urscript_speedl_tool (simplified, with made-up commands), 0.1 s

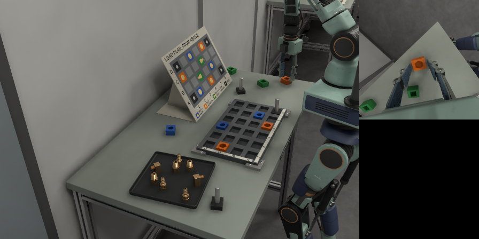R 483 828 1714, 2 100 0, 58 -1 -81, 54. Base. Camera 871, -2 53 85, 100 4 0

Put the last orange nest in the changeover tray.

speedl(in_tool([-0.004, -0.003, 0.007, 0.00, 0.00, 0.00]), a=5)
rq_move(200)
set_base([0.000, 0.000, 0.00])
